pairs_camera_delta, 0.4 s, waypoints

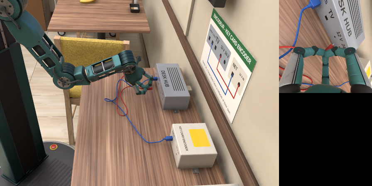R 34 -18 1291, 54 59 60, 54 30 -79, 1, tips 0 -10 137, 5 3 133, -10 6 138. Base. Camera 855, 7 -78 -62

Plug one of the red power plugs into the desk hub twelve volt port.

position x=+20 y=+16 z=+23 rotation rx=-0.9 ry=+1.8 rz=+2.4 grip=-1 thumb thumb_x=+0 thumb_y=+15 thumb_z=-11 index index_x=-11 index_y=-7 index_z=-10 middle middle_x=+19 middle_y=-11 middle_z=-17 | base forward=+0 left=+0 turn_left=+0.0
